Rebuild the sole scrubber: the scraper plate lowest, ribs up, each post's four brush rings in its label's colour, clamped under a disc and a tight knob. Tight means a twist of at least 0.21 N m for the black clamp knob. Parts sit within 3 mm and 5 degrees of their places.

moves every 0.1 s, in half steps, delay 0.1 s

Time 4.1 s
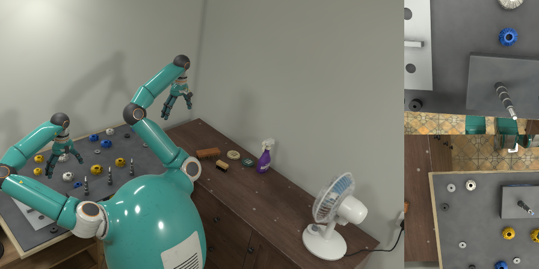C534 R499734637500600499427499431126t500425646i512574647m488574647e457712585 L385784581500600500572500569126t500575645i512426647m488426647e353745514

B516474496
B514477496
B512480497
B510483497
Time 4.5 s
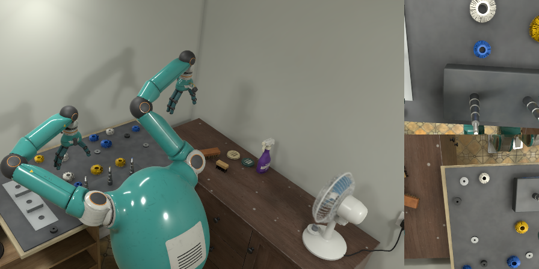C534 R504734651500600499426499432126t500425646i512574647m488574647e462712601 L389784596500600500573500568126t500575645i512426647m488426647e357745532

B508486498
B506489498
B505493499
hold
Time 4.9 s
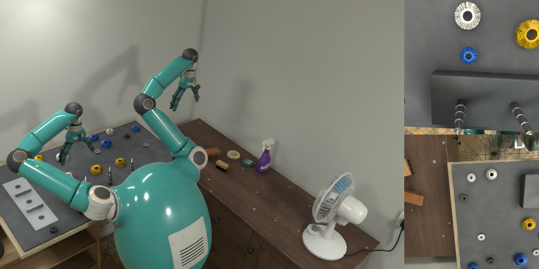C534 R507734656500600499426499433126t500425646i512574647m488574647e464712606 L392784602500600500574500568126t500575645i512426647m488426647e359745538

hold
hold
hold
hold
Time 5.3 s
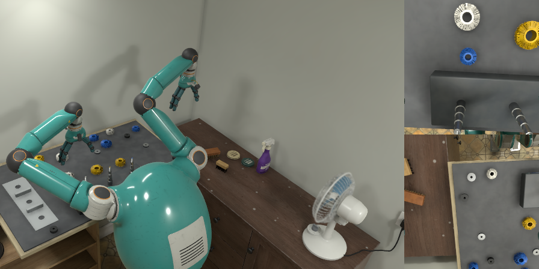C534 R506734656500600499426499433126t500425646i512574647m488574647e464712606 L391784602500600500573500568126t500575645i512426647m488426647e359745538

hold
hold
hold
Lt500501500i500499500m500499500
Lt500506497i500494497m500494497
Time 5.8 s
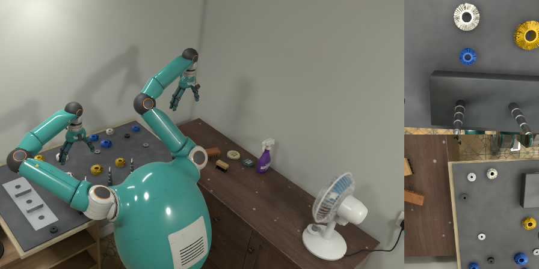C534 R506734656500600499426499433126t500425646i512574647m488574647e464712606 L391784602500600500573500568126t500575645i512426647m488426647e359745538

Lt500515490i500484491m500484491
Lt500523483i500477485m500477485
Lt500521483i500477485m500477485
Lt500514488i500485489m500485489
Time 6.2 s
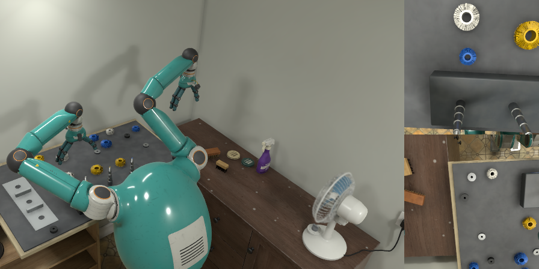C534 R506734656500600499426499433126t500425646i512574647m488574647e464712606 L391784602500600500573500568126t500592634i512409637m488409637e359745538

hold
hold
hold
R478516507500494500500t500506500i500494500m500494500 L486506491500486500500t500494506i500506504m500506504
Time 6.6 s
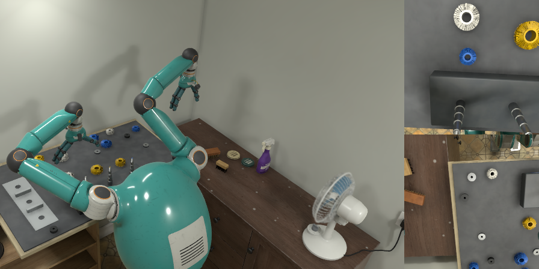C534 R506734656500600499426499433126t500425646i512574647m488574647e464712606 L391784602500600500573500568126t500602626i512398629m488398629e359745538

R453536516500488500500t500512500i500488500m500488500 L467514480502472500500t500488510i500513508m500513508
R427554523500482500500i500489500m500489500 L451522473502460502500t500488510i500513508m500513508
R412566527500476500500t500510499i500490499m500490499 L442524466502452502500t500486510i500512507m500512507
R405574532500474500500t500507500i500489500m500489500e456556486 L437528461502444502500t500496503i500507505m500507505
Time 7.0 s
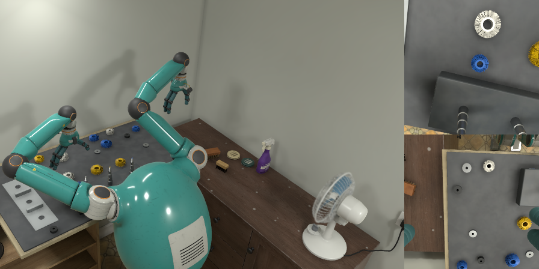C534 R495743660500600499434499425109t500436646i512562647m488562647e458718606 L384787597499600501555500583126t500591635i512410636m488410636e357747532

R405574532502474500500t500506500i500489500m500489500e462554485 L433530458502440502500t500493504i500504502m500504502
R405572530502474500500t500505500i500488500m500488500e466554488 L432530458502438502500t500498501i500501501m500501501
R405574532500476500500t500506500i500490500m500490500e477538485 L430532458500438502500t500496502i500503502m500503502
R405574532502476500500t500507500i500496500m500496500e483530484 L429530460499438504500t500487506i500512505m500512505
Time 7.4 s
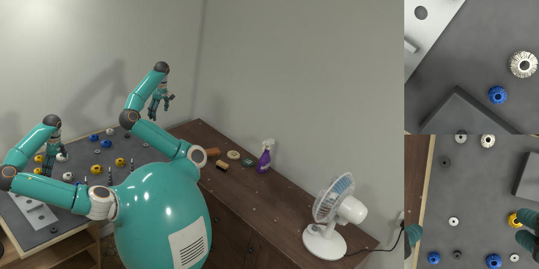C534 R474759667501600499450500414088t500444646i512549647m488549647e449730603 L369794588497600501512500599126t500584639i512415639m488415639e356749518

R405574530502474502500t500508500i500496500m500496500e486526489 L431530460499438504500t500501499i500501500m500501500
R405572532502474502500t500503500i500499500m500499500e488524497 L429530460499438504500t500491504i500508503m500508503
R405572532502474500500t500504500i500492499m500492499e488526506 L432530458499438504500t500505498i500496499m500496499
R405574532500474500500t500501500i500499500m500499500 L437532461499444504500t500497502i500501501m500501501
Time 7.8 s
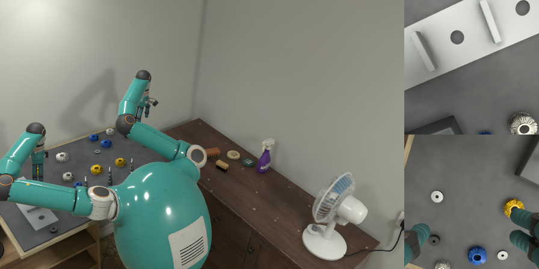C534 R450778674501600499470500405076t500451646i512544647m488544647e446738602 L352802577494600497459500591126t500578643i512422643m488422643e356751505

R403572532502474502500t500504500 L442528466499450504500t500503500i500498501m500498501
R405572532502474502500t500511499i500495500m500495500 L453524473500460502500t500503499i500498500m500498500
R405572532502476500500t500503500i500501500m500501500 L466522480498470502500t500504498
R404572534502476500500 L482514490498484502500
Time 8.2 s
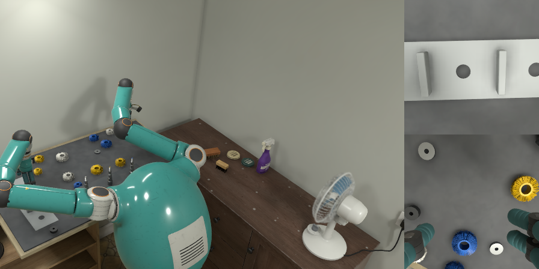C534 R431792680501600499487500401067t500457645i512541647m488541647e443745606 L342807571494600495435500576126t500581642i512419643m488419643e357753502

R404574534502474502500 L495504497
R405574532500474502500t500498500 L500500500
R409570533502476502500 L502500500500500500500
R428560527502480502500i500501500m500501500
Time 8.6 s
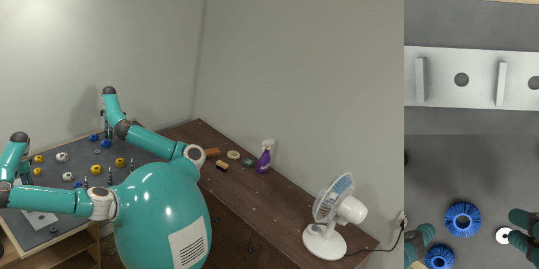C534 R410809687501600499506499400071t500455646i512543647m488543647e442755618 L340808571494600494431500573126t500583641i512418642m488418642e357754501

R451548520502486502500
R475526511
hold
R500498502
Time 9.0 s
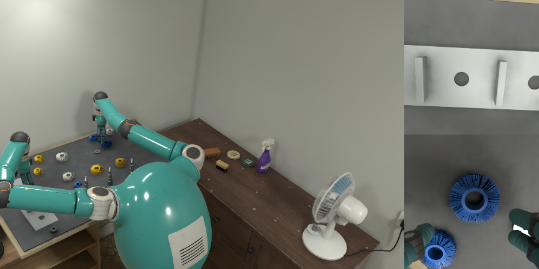C534 R401817690500600500514500401072t500455646i512544647m488544647e445762629 L340808571494600494431500573126t500583641i512418642m488418642e357754501

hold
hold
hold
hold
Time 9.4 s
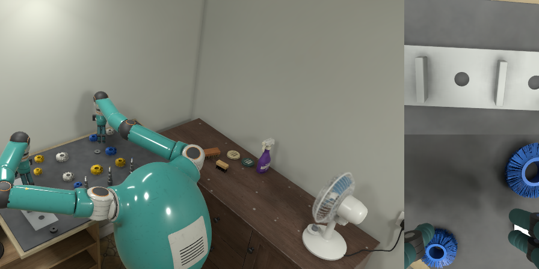C534 R401817690500600500514500401072t500455646i512544647m488544647e445762629 L340808571494600494431500573126t500583641i512418642m488418642e357754501

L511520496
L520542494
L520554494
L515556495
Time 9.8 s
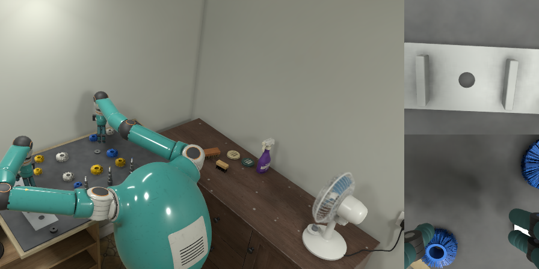C534 R401817690500600500514500401072t500455646i512544647m488544647e445762629 L343814570494600494431500573126t500583641i512418642m488418642e357755500

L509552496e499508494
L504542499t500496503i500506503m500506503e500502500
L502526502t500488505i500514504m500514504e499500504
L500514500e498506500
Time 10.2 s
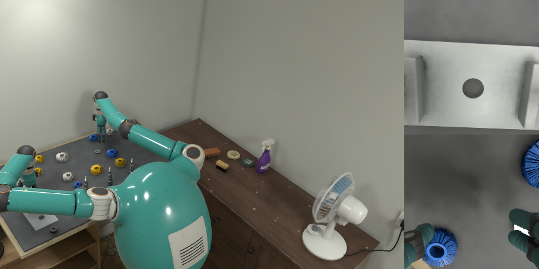C534 R401817690500600500514500401072t500455646i512544647m488544647e445762629 L345825569494600494431500573126t500579643i512423645m488423645e356757500

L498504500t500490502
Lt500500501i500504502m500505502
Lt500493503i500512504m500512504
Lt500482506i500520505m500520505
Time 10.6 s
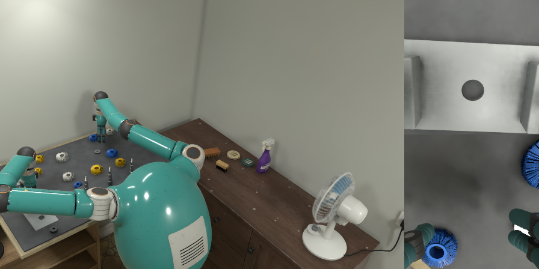C534 R401817690500600500514500401072t500455646i512544647m488544647e445761629 L345825569494600494431500573126t500576644i512429646m488429646e356757500

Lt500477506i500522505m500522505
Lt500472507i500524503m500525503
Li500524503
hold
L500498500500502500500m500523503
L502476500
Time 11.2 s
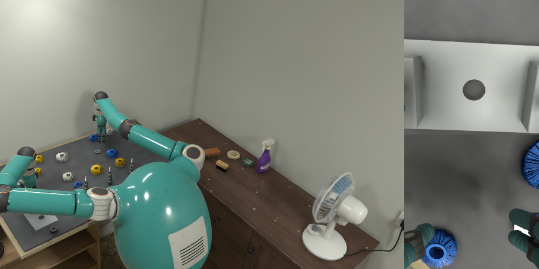C534 R401817690500600500514500401072t500455646i512544647m488544647e445761629 L345825569493600494431500573126t500576645i512432646m488432646e356757500

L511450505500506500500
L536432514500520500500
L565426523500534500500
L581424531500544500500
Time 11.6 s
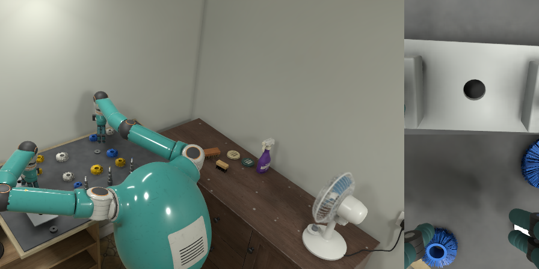C534 R401817690500600500514500401072t500455646i512544647m488544647e445761629 L350814571493600495440500580126t500576645i512432646m488432646e357754501

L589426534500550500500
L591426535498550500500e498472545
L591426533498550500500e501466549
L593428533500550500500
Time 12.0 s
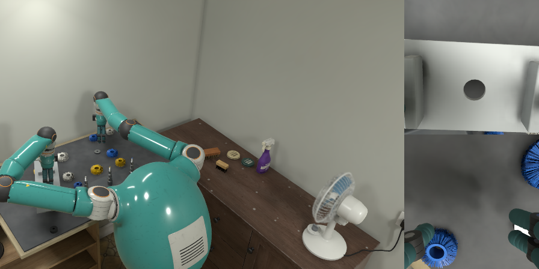C534 R401817690500600500514500401072t500455646i512544647m488544647e445761629 L367800578491600497469500595126t500576645i512432646m488432646e356750507

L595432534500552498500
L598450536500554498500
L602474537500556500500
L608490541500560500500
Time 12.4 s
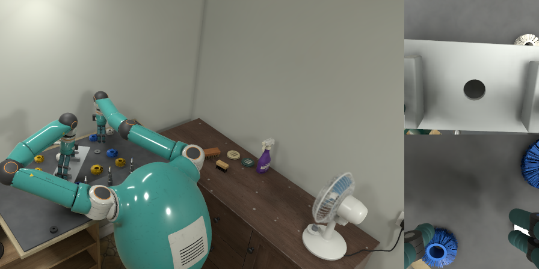C534 R401817690500600500514500401072t500455646i512544647m488544647e445762629 L391785587491600501514500599126t500576645i512432646m488432646e358742527

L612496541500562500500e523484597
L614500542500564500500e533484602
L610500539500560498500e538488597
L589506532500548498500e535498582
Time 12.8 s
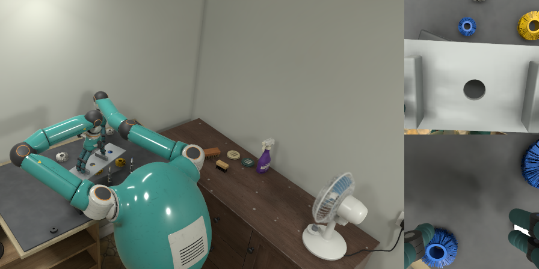C534 R401817690500600500514500401072t500455646i512544647m488544647e445761629 L416785596492600505558500581126t500576645i512432646m488432646e365739549

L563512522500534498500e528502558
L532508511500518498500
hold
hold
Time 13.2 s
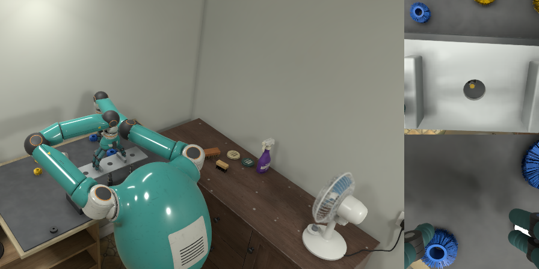C534 R401817690500600500514500401072t500455646i512544647m488544647e445762629 L427786600494600506574500567126t500576645i512432646m488432646e369739557

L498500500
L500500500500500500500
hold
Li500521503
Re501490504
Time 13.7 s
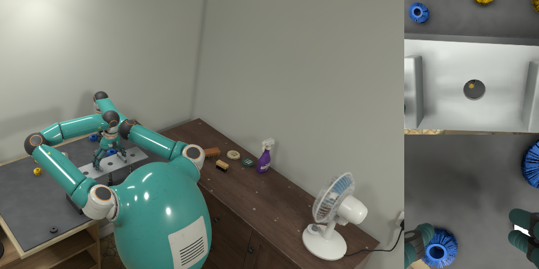C534 R401817690500600500514500401072t500455646i512544647m488544647e445761629 L427786600494600507574500567126t500576645i512432646m488432646e369739557

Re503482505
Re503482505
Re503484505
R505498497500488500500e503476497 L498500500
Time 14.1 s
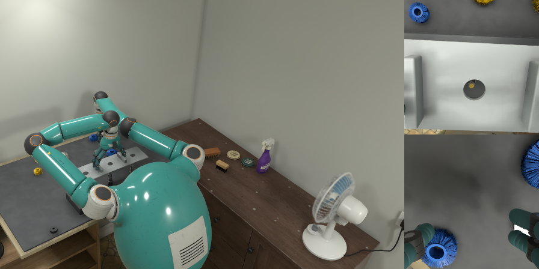C534 R401817690500600500514500401072t500455646i512544647m488544647e446759630 L427786600494600507574500567126t500576645i512432646m488432646e369739557

R511498488500468500500 L498504498
R517498477500446498500 L499508496
R523498470500426498500 L499512496
R530496468500414500500e497456450 L501522496
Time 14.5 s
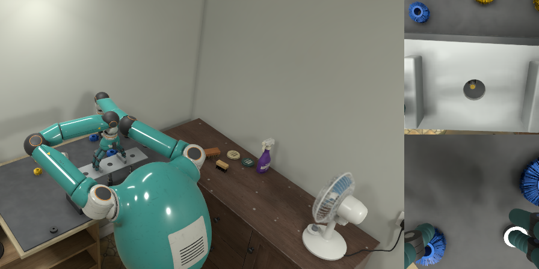C534 R403817688500600500536500407072t500455646i512544647m488544647e445754625 L427787600494600507574500567126t500576645i512432646m488432646e368740557

R532496468500414500500e505442458 L502534500
R519496478500442498500e507460477 L502530500
R508502490 L500516500
R500496500500496500500
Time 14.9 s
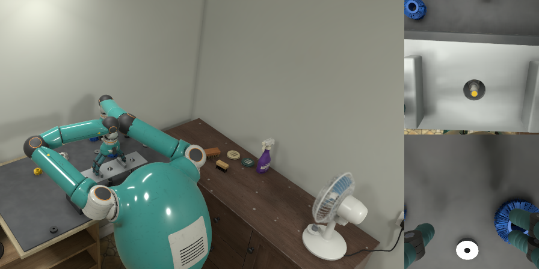C534 R409817681500600500581500441072t500455646i512544647m488544647e445745617 L427794599494600506574500567126t500576645i512432646m488432646e367743557

hold
hold
hold
R510482521e501506513
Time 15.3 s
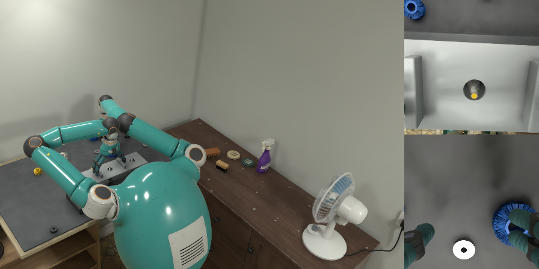C534 R409816681500600500582500442072t500455646i512544647m488544647e445744616 L427794600494600507574500567126t500576645i512432646m488432646e367743557

R521464544e504510528 L500502500
R533454553e505510532 L500518500
R544448551e506508530 L500534498
R554440551e511498533 L500542498
